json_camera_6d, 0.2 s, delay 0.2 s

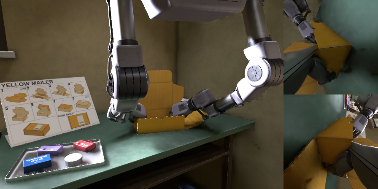R 190 143 1024, -6 53 85, -98 11 -14, 0, tips 11 38 124, 21 50 125, 5 50 124, -11 50 121, -28 48 109. L -33 142 976, -23 53 81, -97 -3 -25, 21, tips 15 -33 123, 23 -71 125, 5 -67 125, -12 -64 122, -32 -64 109. Base. Camera 1109, -3 -99 -17
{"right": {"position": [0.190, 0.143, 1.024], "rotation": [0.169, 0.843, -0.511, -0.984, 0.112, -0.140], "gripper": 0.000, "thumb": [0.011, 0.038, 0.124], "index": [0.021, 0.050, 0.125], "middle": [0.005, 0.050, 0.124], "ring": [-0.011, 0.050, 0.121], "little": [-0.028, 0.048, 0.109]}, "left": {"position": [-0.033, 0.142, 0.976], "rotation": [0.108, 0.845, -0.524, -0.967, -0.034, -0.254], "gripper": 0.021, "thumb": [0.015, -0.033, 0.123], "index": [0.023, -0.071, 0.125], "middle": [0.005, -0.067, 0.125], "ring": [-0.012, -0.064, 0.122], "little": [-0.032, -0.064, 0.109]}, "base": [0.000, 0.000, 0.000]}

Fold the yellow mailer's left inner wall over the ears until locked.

{"right": {"position": [0.191, 0.150, 1.025], "rotation": [0.173, 0.851, -0.496, -0.982, 0.108, -0.156], "gripper": 0.000, "thumb": [0.019, 0.070, 0.108], "index": [0.019, 0.032, 0.116], "middle": [0.005, 0.045, 0.121], "ring": [-0.011, 0.048, 0.120], "little": [-0.029, 0.046, 0.109]}, "left": {"position": [-0.036, 0.145, 0.975], "rotation": [0.107, 0.842, -0.528, -0.966, -0.038, -0.256], "gripper": 0.005, "thumb": [0.016, -0.044, 0.119], "index": [0.022, -0.060, 0.123], "middle": [0.005, -0.062, 0.124], "ring": [-0.013, -0.064, 0.122], "little": [-0.031, -0.064, 0.109]}, "base": [0.000, 0.000, 0.000]}
